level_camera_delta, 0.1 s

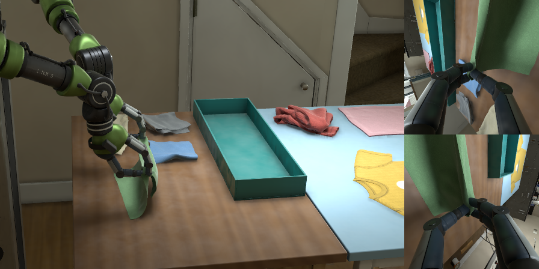R -112 677 1355, 71 69 13, 68 -72 13, 0, tips 0 -12 143, 12 1 145, -12 3 146. L -148 679 1569, 71 70 13, -68 72 -13, 0, tips 0 6 146, 12 -6 147, -12 -8 146. Base. Camera 788, 1 39 92, 100 -4 0

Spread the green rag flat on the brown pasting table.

R499515499500500500501t500508497i500493496m500492496 L498514501500500500500t500486494i500511495m500508497 B500500500
